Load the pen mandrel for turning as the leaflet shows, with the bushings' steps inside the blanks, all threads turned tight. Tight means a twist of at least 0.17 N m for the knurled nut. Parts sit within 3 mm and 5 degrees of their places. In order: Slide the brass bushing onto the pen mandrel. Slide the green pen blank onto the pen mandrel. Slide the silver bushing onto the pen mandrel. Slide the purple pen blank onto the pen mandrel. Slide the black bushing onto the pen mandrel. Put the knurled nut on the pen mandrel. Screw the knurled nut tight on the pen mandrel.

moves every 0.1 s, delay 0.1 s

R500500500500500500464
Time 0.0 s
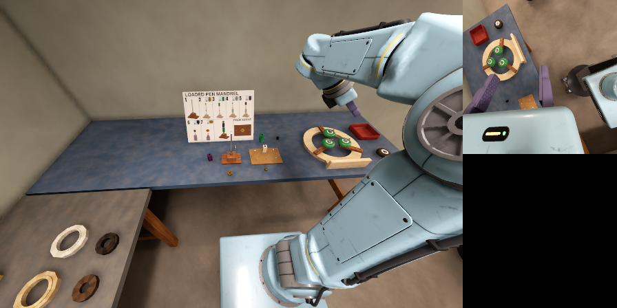C548 R588560347575565486480502402072e552516273

R500501500500502500500
R499503500500505500500
R497503500500507500500
R497504500500507501500
R498504500500507501500
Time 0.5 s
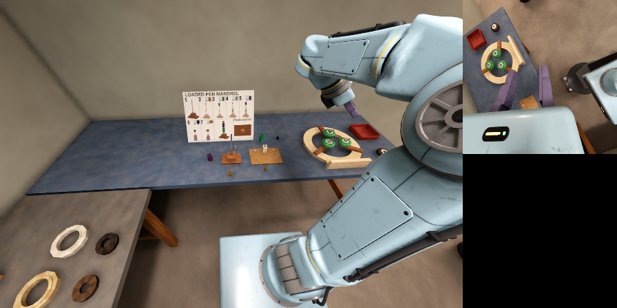C548 R587561347573565480473502404036e554517276

R498504501500508500500
R497504501500508500500
R497504500500507501500
R497503500500507501500
R498503500500507500500
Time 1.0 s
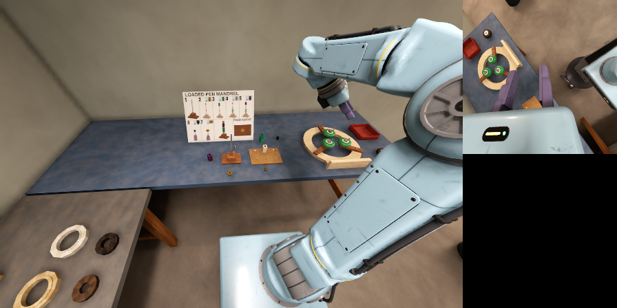C548 R586563347569566470459501409036e560519282

R495507501501514501500
R491512501501524501500
R489516503501530502500
R486519503502535502500
R482522502503542502500
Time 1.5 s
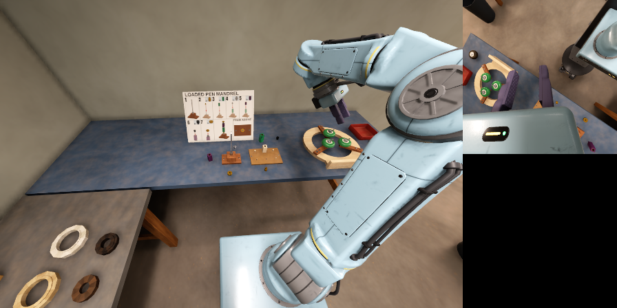C548 R581569348550569447426502432036e565522293

R481523504502544502500
R484519505502538501500
R486515504502532500500e517510510
R488515504502530500500e515507505
R488516505502530500500e508504502
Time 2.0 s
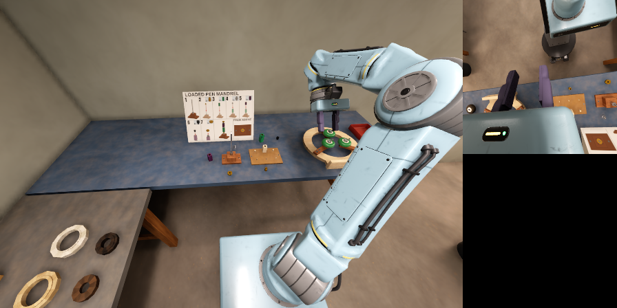C548 R572580350503572431400502498036e573529305

R488515506503530500500e505502499
R488514506503530499500e504500496
R487516506502532499500e502497493
R486517507502534498500e498495491
R486518509503536498500
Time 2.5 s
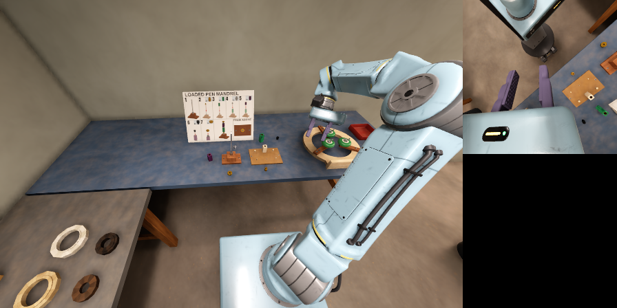C548 R566588353469575442412501548036e576530304

R486520510503539497500
R486521510502542497500
R485522511502545496500
R486523512501546495500
R486524513501547495500
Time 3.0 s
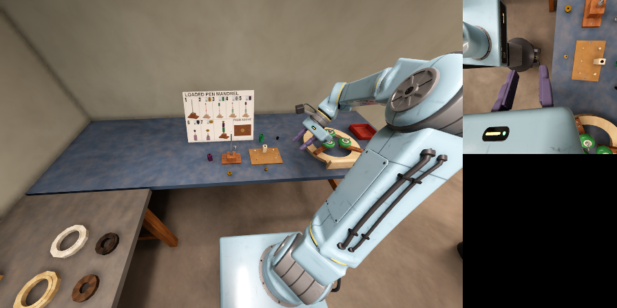C548 R557601359441580486479501598036e569525297

R488524512500547496500
R489524511499546496500
R490523510498545495500
R491522509498544495500
R492520507498539496500
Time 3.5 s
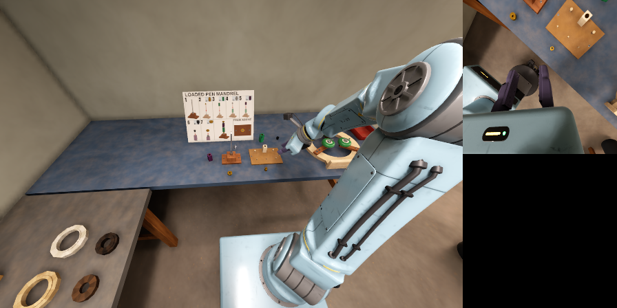C548 R551614366457584533562501578036e557520289

R493518506498535497500
R493517506498533497500
R494515504498529498500
R495512503499523499500
R497506501499512499500
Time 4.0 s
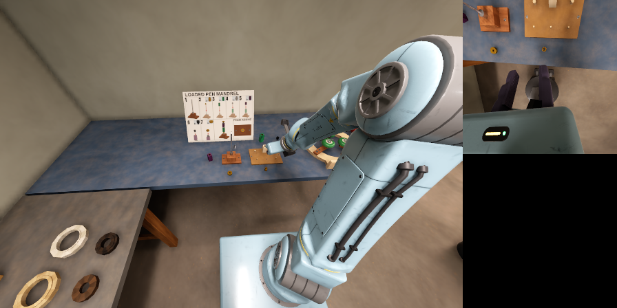C548 R548623370486586548596501527036e550519289

hold
hold
hold
R500505501501500500500
R500509502501501500500
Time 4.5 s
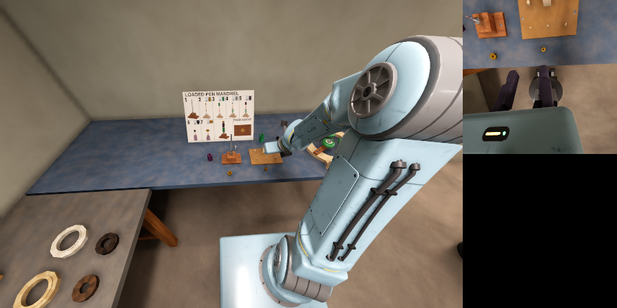C548 R547624370490587549598500521036e548519290

R501510503502501500500
R500510503502501500500
R502511502
R501510502501501500500
R502514502502502500500e548514511
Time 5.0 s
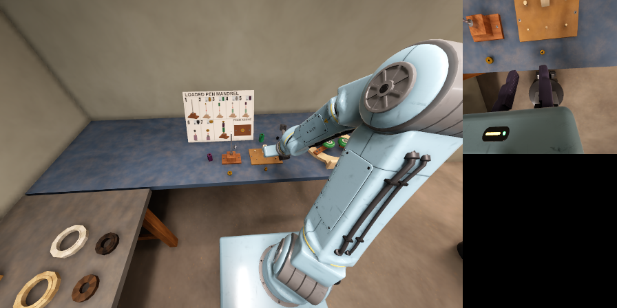C548 R548630371491586551598500518036e557521295

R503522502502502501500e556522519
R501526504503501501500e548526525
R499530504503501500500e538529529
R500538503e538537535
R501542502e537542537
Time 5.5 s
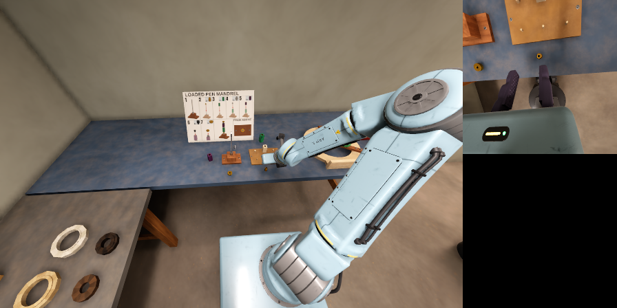C548 R549644373492583555599499515036e581533307

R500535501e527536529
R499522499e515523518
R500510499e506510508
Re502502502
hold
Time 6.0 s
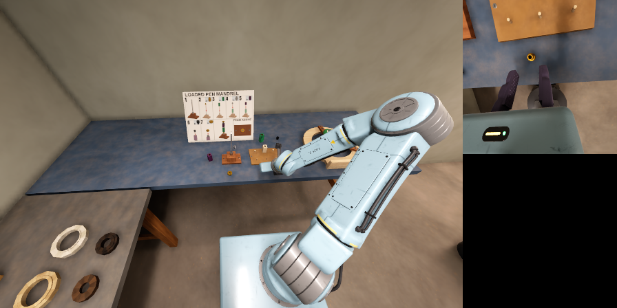C548 R549658373492583555599499515036e593549320

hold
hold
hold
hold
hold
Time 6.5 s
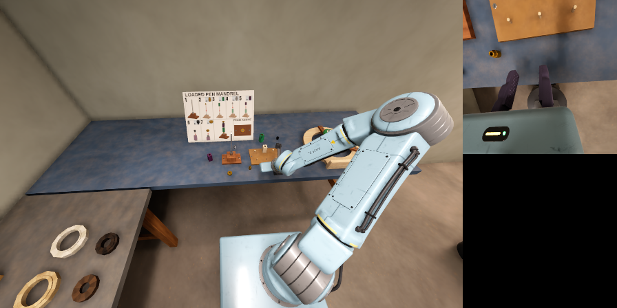C548 R549657373492583555599499515036e593549320

hold
R490495500499497500500
R479491501498495500500
R468488502497492500500
R463489503497491500500
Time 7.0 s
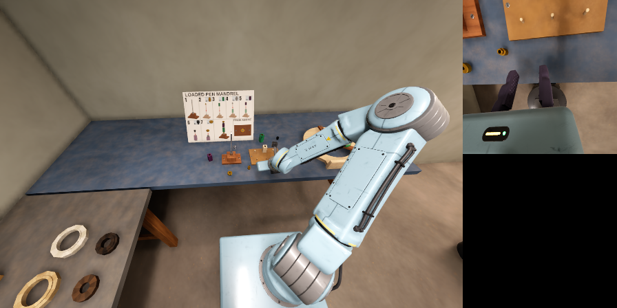C548 R543655374489584553598500520036e589546320

R464497505497491499500
R469506507497491499500
R481511507
R492511504
R498507502
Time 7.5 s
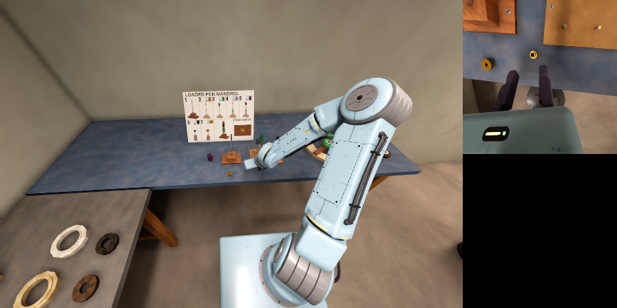C548 R527656377484587547594500533036e575544327

R500502501
R500500500
hold
R500502501
R498508504
R496515508
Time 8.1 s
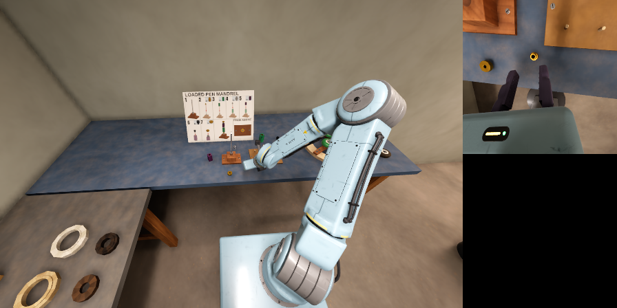C548 R527658377483587547594500533036e576547330

R495519510
R495518510500499500500
R496514507
R496509504
R497506503
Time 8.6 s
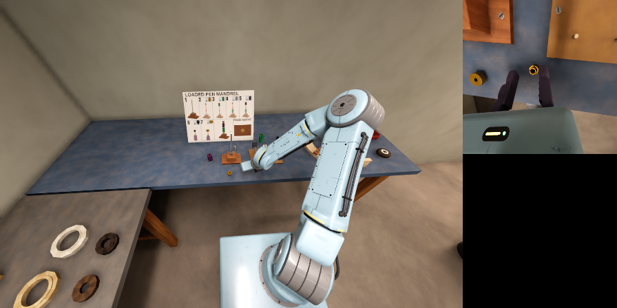C548 R525666382483587547594500534036e577556338

R498504502
R499502501
hold
R500500500500500500464
hold
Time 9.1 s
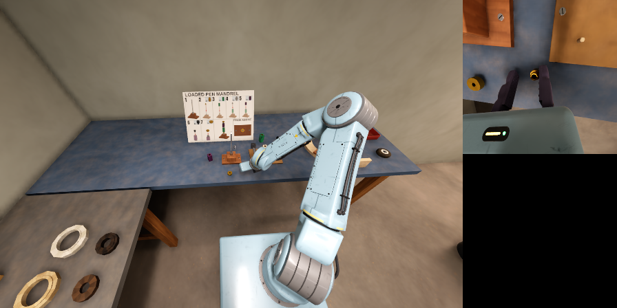C548 R524668383483587547594500534036e576558340

hold
hold
hold
hold
hold
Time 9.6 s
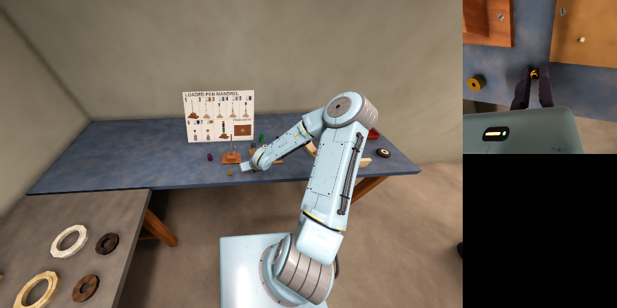C548 R524668383483587547594500534014e576558340

hold
R500486500
R500471500
R500460499
R500459500
R498464502499499500500
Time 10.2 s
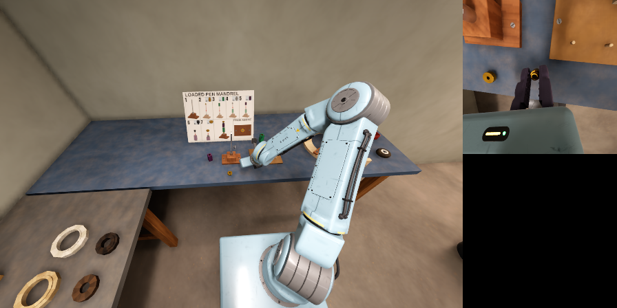C548 R524657383483587547594500534014e571547332

R495470504500498499500
R494474505500497499500e466477477
R495482504499497500500e463483483
R495490504500497500500e459489489
R495493504501497500500e460492491
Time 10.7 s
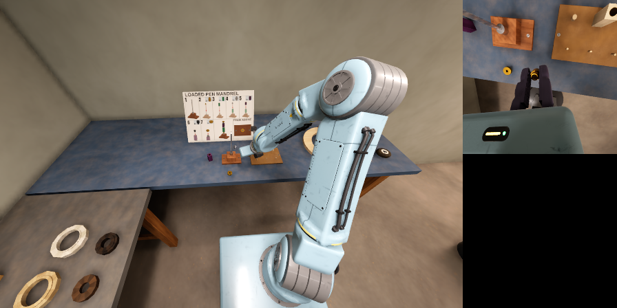C547 R522641384482587545593500537014e553531318

R496492504501497500500
R497492504500497500500
R497494503
R496494502500498500500
R497494503500497500500
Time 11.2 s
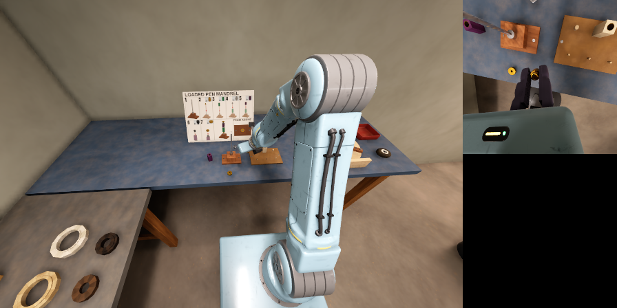C548 R519637386479587545590500543014e537528314

R496494503500496500500
R495494503500497500500
R497494503500497500500
R496494503500497500500
R491488507500495500500
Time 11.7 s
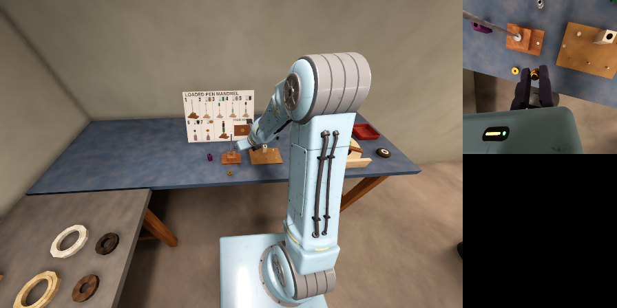C548 R517634387476587544588500548014e534528312

R482476513500489500500
R476468517500484500500
R474465518500482500500
R477468517500484500500
R483477513500489500500
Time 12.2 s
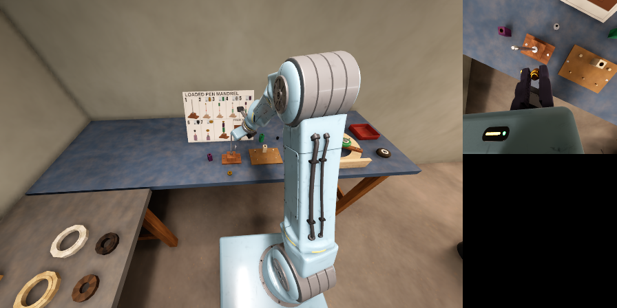C548 R507620394467587537575500567014e529527310

R489486508500493500500
R495494503
hold
hold
R494502501
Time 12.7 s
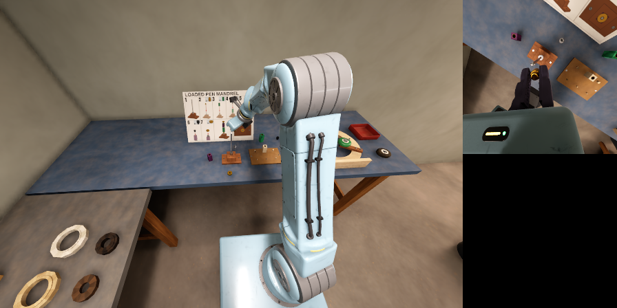C548 R501613398463587533566500575014e528528311

R489504502
R490507502
R495507501
R499507500
R500507500
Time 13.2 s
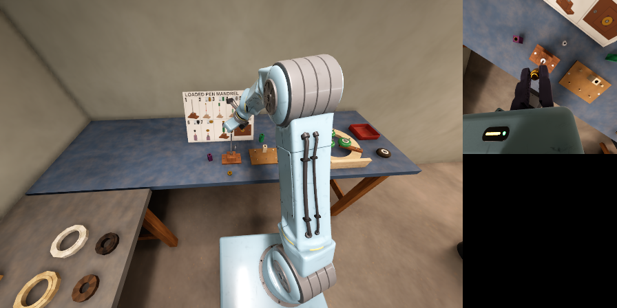C548 R498616399463587533566500575014e526529313

hold
R500502500
hold
hold
R500512500
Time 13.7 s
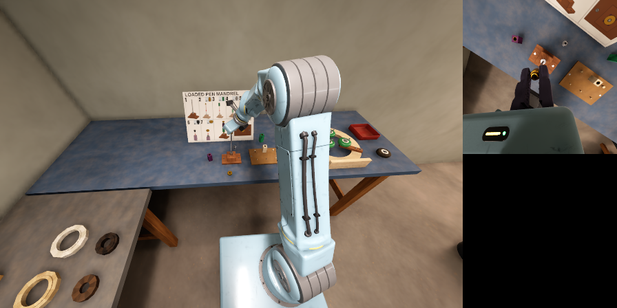C548 R498618399463587533566500575014e526530314

R500525500
R500534500
R500535500
R500537500
R500536500
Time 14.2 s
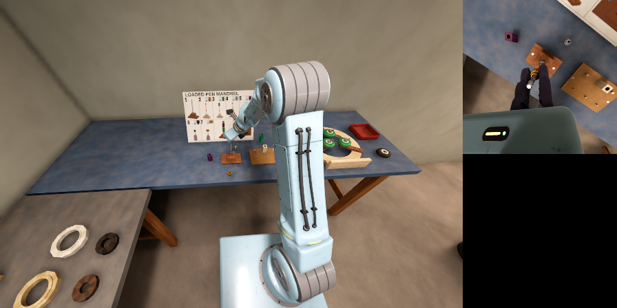C548 R498631399463587533566500575014e526534321

R500535500
R499533500
R499525500
R500517500
R500511500
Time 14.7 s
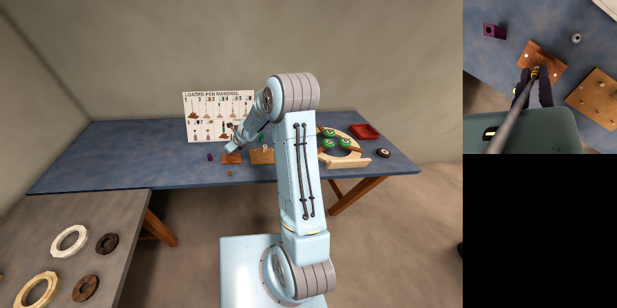C548 R498649399463587533566500575014e530542332

R500509500
R500505500
hold
hold
R501502501500499500522
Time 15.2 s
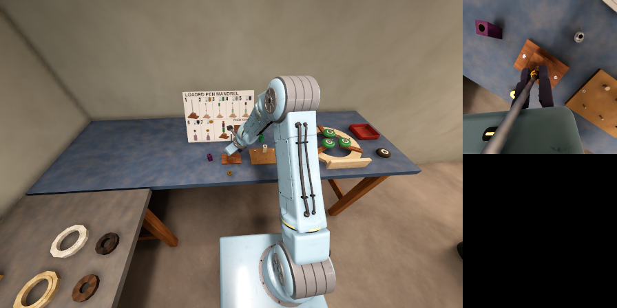C548 R498652399463587533566500575014e532544334

R502501502
hold
R500499500
hold
hold
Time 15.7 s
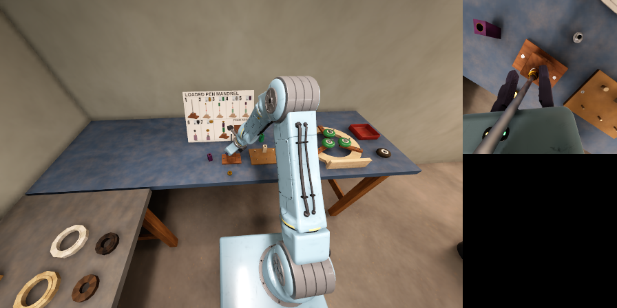C548 R498653400463587533566500575036e532544335

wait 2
R501486499
R503473497
R508466492
R516468489500501500500
R528476489500503500500
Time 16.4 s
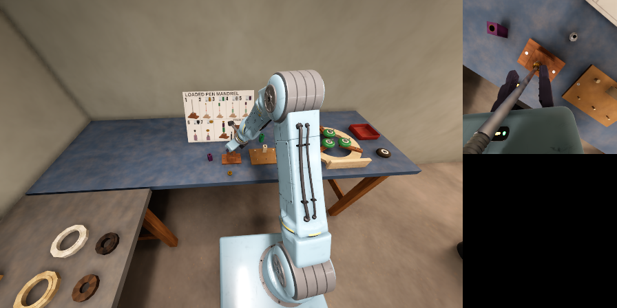C548 R500643398463587533566500575036e530538327

R538486493499505500500
R541497511499508500500
R539503527500510500500
R538506534500512500500
R537506535500512500500
